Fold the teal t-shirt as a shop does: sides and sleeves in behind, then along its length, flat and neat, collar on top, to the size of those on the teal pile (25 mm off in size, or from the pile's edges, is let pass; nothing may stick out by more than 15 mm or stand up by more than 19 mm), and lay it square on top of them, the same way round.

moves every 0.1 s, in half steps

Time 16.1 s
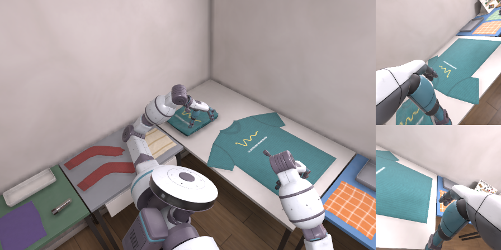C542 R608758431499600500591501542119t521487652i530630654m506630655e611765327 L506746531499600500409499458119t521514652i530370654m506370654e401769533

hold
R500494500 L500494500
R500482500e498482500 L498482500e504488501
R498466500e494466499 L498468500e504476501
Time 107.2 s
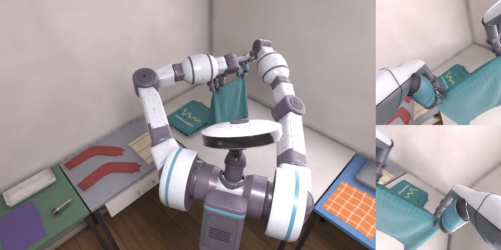C542 R574715605500600500435500576000t521543653i529564655m506562655e605688481 L531716569500600500564500423002t521461654i531439655m505438655e440660507

R500500502 B507532492
B508535491
B508537490
B509538490
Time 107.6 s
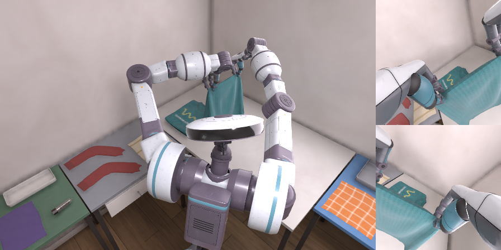C542 R567715613500600500438500578000t521543653i529564655m506562655e595688486 L523716578500600500562500422002t522461654i531439655m505438655e431660517

B509539490
B509539490
B509540489
B509541489
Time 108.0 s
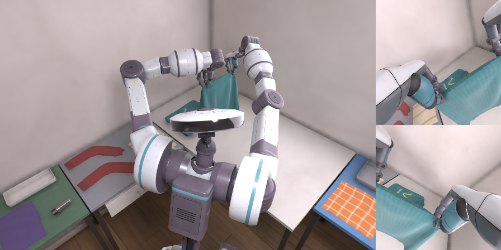C542 R560715621500600500440500580000t521543653i529564655m506562655e585688493 L515716587500600500560500420002t522461654i531439655m505438655e422660529

B509541489
B509540490
B509539490
B509539490
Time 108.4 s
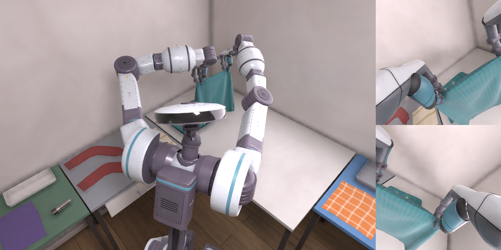C542 R552715629500600500443500582000t521543653i529564655m506562655e574688501 L507716596500600500557500418002t522461654i531439655m505438655e412660541

B509537490
B509536491
B508534491
B507532491
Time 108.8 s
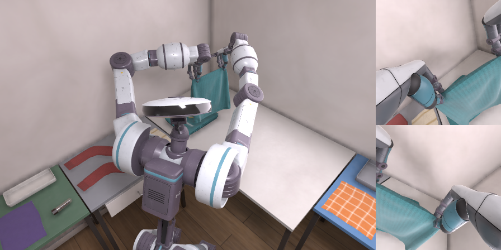C542 R547715636500600500445500583000t521543653i529564655m506562655e564688508 L500716605500600500555500416002t522461654i531439655m505438655e404660553

B506530492
B506527493
B506524494
B505521494
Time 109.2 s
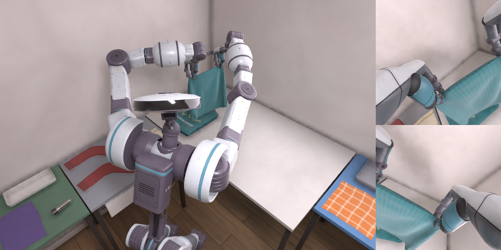C542 R543715642500600500446500584000t521543653i529564655m506562655e557688513 L495716611500600500553500415002t522461654i531439655m505438655e398660562

B504519495
B503516496
B503512497
B502508498
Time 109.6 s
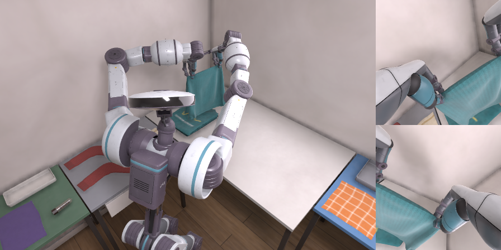C542 R540715645500600500447500585000t521543653i529564655m506562655e553688516 L493716615500600500552500415002t522461654i531439655m505438655e394660567

B501505499
hold
hold
hold
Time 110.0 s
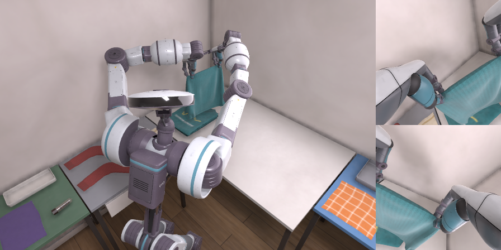C542 R540715645500600500448500585000t521543653i529564655m506562655e552688517 L493716615500600500552500415002t522461654i531439655m505438655e394660568

hold
hold
hold
hold
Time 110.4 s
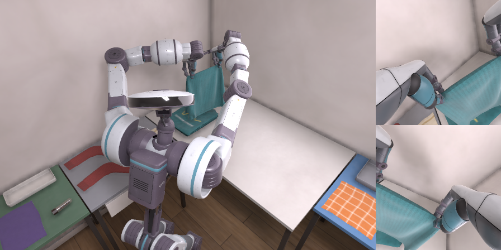C542 R540715645500600500448500585000t521543653i529564655m506562655e552688517 L492716615500600500552500415002t522461654i531439655m505438655e394660568

hold
hold
hold
hold
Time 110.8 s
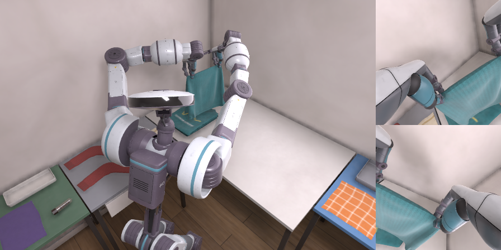C542 R540715645500600500448500585000t521543653i529564655m506562655e552688517 L493716615500600500552500415002t522461654i531439655m505438655e394660568

hold
hold
hold
hold
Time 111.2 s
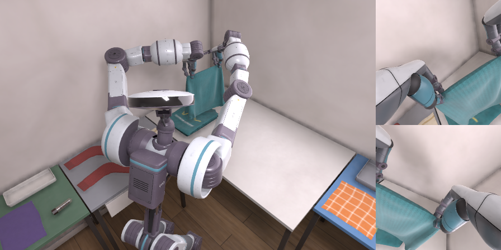C542 R540715645500600500448500585000t521543653i529564655m506562655e552688517 L492716615500600500552500415002t522461654i531439655m505438655e394660568

hold
hold
hold
R502500500 L499500504
R504500501500502500500 L498500508500502500500
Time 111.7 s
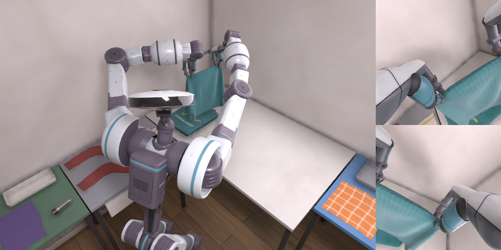C542 R540715645500600500448500585000t521543653i529564655m506562655e552688517 L492716616500600500552500415002t522461654i531439655m505438655e394660568

R504498501500506500500e510496494 L497500512500506500500
R506500501500510500500e516494492 L498500516500508500500
R508498500500512500500 L497498520500512500500
R510500500500514500500 L496498524500514498500
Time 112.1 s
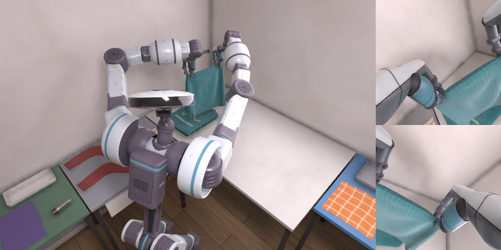C542 R542715645500600500454500589000t521543653i529564655m506562655e554687516 L492716620500600500546500411002t522461654i531439655m505438655e392661568

R512500501500516500500 L495500530500516498500
R510500502502518500500 L496502534500518500500
R512500503502518500500 L497500536500520500500
R512500501500518500500 L499500537500520498500
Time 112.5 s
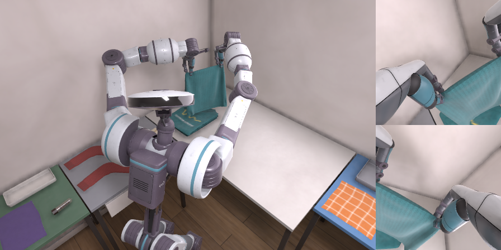C542 R544716646500600500466500594000t521543653i529564655m506562655e559688514 L491716627500600499534500406002t522461654i532439655m505438655e389663568

R513500499500520500500 L500498535502518499500
R509500498502520500500 L498500534502518499500e488500497
R511500499502520500500 L500498535500520498500e488500497
R511500499500520500500 L502498535500520500500
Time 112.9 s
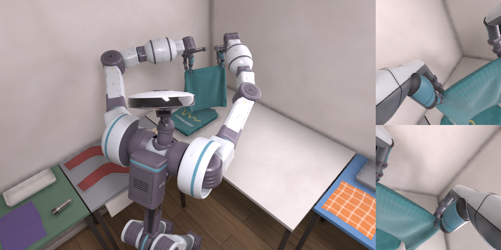C542 R547716646500600500480500598000t521543653i529564655m506562655e563690512 L491716634500600499520499402002t523460654i532439655m505438655e387664568

R508496500500518500500 L503498536500520500500
R509502498500518500500 L503502536500520498500
R509502498500520500500e513492491 L503502538502520499500
R509500498500520500500 L503500536502520499500
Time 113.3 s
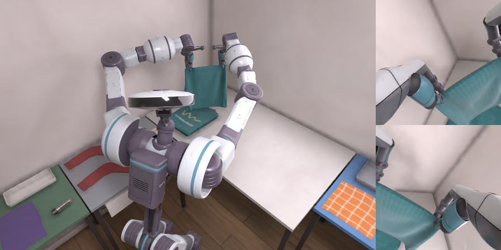C542 R548716646500600500494500600000t521543653i529564655m506562655e565689511 L492717642499600500506500400002t523460654i532439655m505439655e387666568

R507498496500520500500 L506500534500520498500
R505504495500520500500 L506502534500520498500
R505502497500520498500 L507500537502520499500
R507500498500520498500 L507500537502520500500
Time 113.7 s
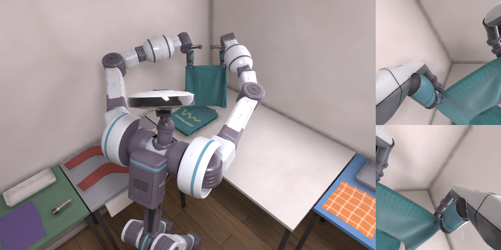C542 R550716645500600500509500600000t520543653i529564655m506562655e567688510 L494717650500600500491500400001t523460654i532438655m505439655e387668569

R505500495500520500500 L508502535500520500500
R505500495500520500500 L510500533500520498500
R505500495500520500500 L512500534500520498500e511504505
R505500497500520500500 L512500534502520499500
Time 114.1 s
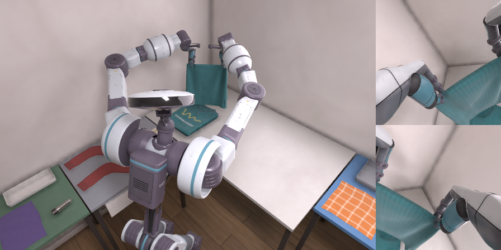C542 R551716644500600500523500597000t520543653i529564655m506563655e568687509 L496717657500600499477499403001t524460654i532438655m505439655e390670570

R503502497500520500500 L512500534502520499500
R501500496500520500500 L512502534500520500500
R501502496500520498500 L514502534500520500500
R501502496500520500500e499488498 L517502533500520498500
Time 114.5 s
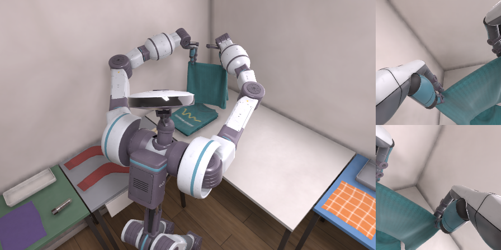C542 R551717643500600500537500593000t520543653i529564655m506563655e567687509 L499718664500600499463499407001t524460654i532438655m505439655e395672572

R501502496500520500500 L517502533502520499500
R501500496500520500500 L517502531502520499500
R499502496500520500500 L517502531500520500500
R499504496500522500500 L517504533500520500500
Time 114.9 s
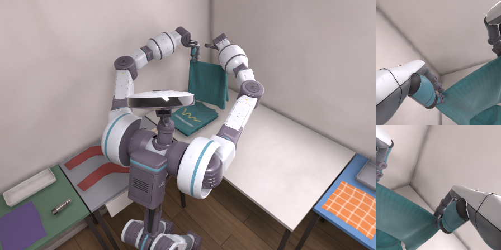C542 R551717642500600500551500586000t520543653i529564655m506563655e567685510 L503718671500600499449499414001t524460654i532438655m505439655e402676573

R499504498500522498500 L521502532502522499500e542508506
R497504497500520498500 L521504530502522499500
R497502497500520500500 L521502530502520500500
R495504497500520500500 L521504530500520500500
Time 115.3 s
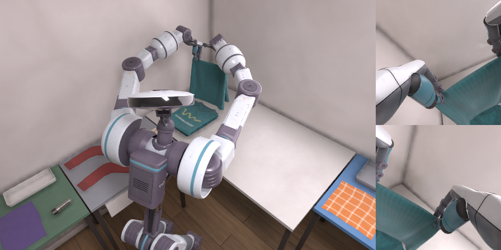C542 R551718642500600500563500577000t520543653i529564655m506563655e564685511 L507719677500600500437500423001t524460654i532438655m505439655e412678574

R499504498498520500500 L522502526500518500500
R498502500498518500500 L519502523502516500500
R496500499500514500500 L516502518502514500500
R495500497500510498500 L511502513502512500500
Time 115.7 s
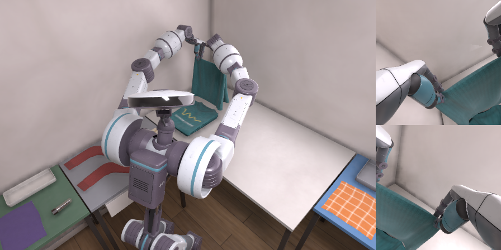C542 R550719642500600500572500569000t520543653i529564654m506563655e560684513 L511720682500600500428500431001t525460654i532438655m505439655e425681574

R499502498500508498500 L510502509502508500500
R500500500500506500500 L506498508502506500500
R500500500 L505500503
R500500500500502500500
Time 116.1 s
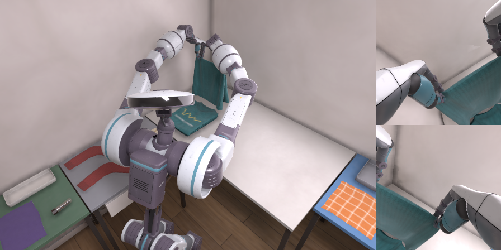C542 R550719641500600500574500567000t520543653i529564654m506563655e559684513 L512720683500600500425500433001t525460654i532438655m505439655e431681574

hold
hold
hold
hold
L500498500
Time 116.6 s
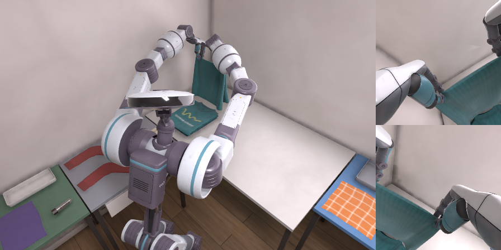C542 R550719641500600500575500567000t520543653i529564654m506563655e559684513 L512720683500600500426500433001t525460654i532438655m505439655e431681574

hold
L500498500498500500500
hold
hold
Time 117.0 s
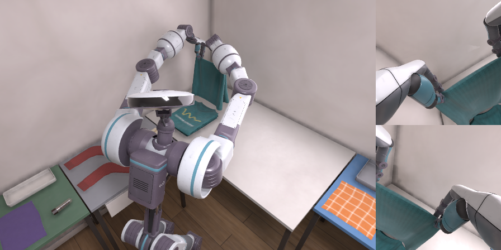C542 R550719641500600500575500567000t520543653i529564654m506563655e559684513 L512720683500600500426500433001t525460654i532438655m505439655e432681573

hold
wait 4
R504502501 L504502501
R505506503 L507506504
R508512508 L510510509
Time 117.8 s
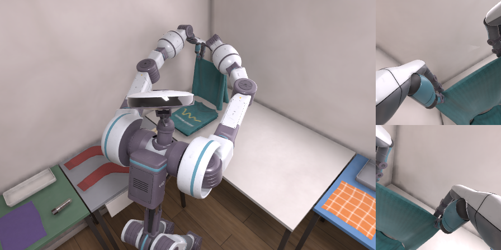C542 R550720642500600500575500567000t520543653i529564654m506563655e559684513 L513720683500600500426500433001t525460654i532438655m505439655e434682573

R512514511 L510514511
R512518511 L512520511
R512522511 L510524511502500500500
R508528508 L510528509
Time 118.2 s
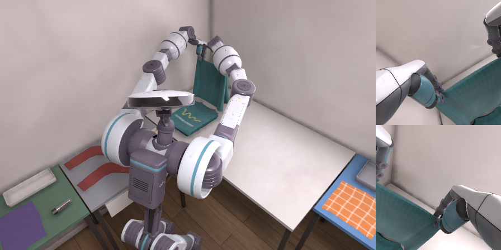C542 R552723644500600500575500567000t520543653i529564654m506563655e557686515 L515724686500600499426500433001t525460654i532438655m505439655e442683572

R505532503502500499500 L504530507
R500534498505500495500e520514493 L502534500505500497500
R497536495508500494500 L495536497508500494500
R486526490508500492500 L483528492509500490500e389520522
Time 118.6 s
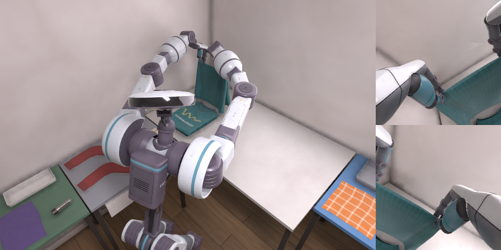C542 R554731644503600503575496567000t520543653i529564654m506563655e561690513 L516732686502600503426503433001t525460654i532438655m505439655e435688574

R477518484506500491500 L479516485507500489500
R475510477506500493500 L471510474506500491500
R472512470505500495500 L471510468506502491500
R472510470505500495500 L468510470506502491500
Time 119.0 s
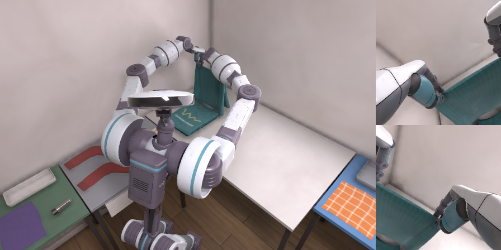C542 R549734640508599508574489566000t520543653i529564655m506563655e566692510 L511735682508599508426511434001t525460654i532438655m505439655e413690576

R469510474506500493500 L470512472504500493500
R471512474503500495500e515500491 L469514474504500493500
R471512474503500495500e512498493 L469512474504502493500
R471510474503500495500e510500494 L469512474503502495500
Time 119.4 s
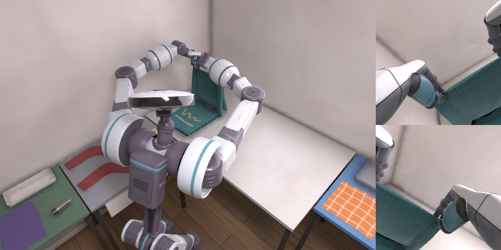C542 R543736635513598512573482566000t520543653i529564655m506563655e570693508 L505737677512598512427518434001t525460654i532438655m505439655e397692575

R471512474503500495500e507504496 L471510474503500495500
R473512475503500497500 L473512475503500495500
R473512477503500497500 L473512477503500495500
R473514477503500495500 L473514477503500495500e448506487
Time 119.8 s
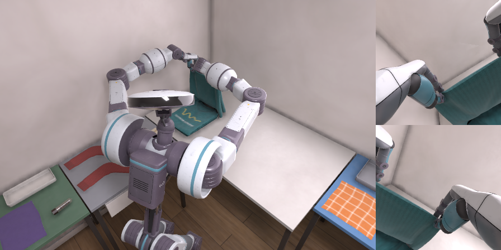C542 R538738630516598515573478565000t520543653i529564655m506563655e572694507 L500739672515598515427522435001t525460654i532438655m505439655e385694572

R473516477503500495500 L475514477503500495500e450504486
R475516477503500495500 L475516477503502495500e454508487
R477518478505500495500 L477518478504502493500e458510487
R477522478505500495500 L475524477503500495500
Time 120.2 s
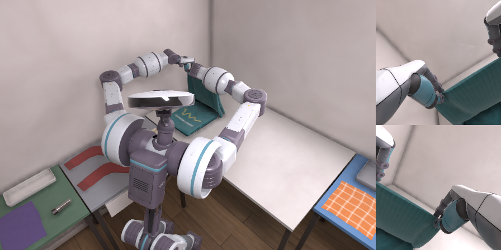C542 R532742625520596518571473564000t520543653i529564655m506563655e573696507 L494743667520596518428527436001t525460654i532438655m505439655e375695570

R476522480503500495500 L476522480503500495500
R478524480503500495500 L476524480503500495500
R476526480503500495500e498508501 L476526480505500495500
R478526480503502495500e495506503 L478526480505500495500
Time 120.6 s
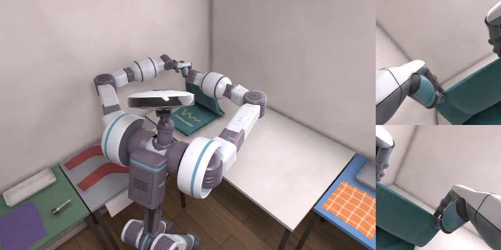C542 R527747621524595522570468563000t520543653i529564655m506563655e573698507 L490748663523595522429532437001t525460654i532438655m505439655e366698566

R476524480503502495500 L478526480503500495500
R476526480503500497500 L478526480503502495500
R478524480503500497500 L478524480503502495500
R478524480503500495500 L478524480503500495500
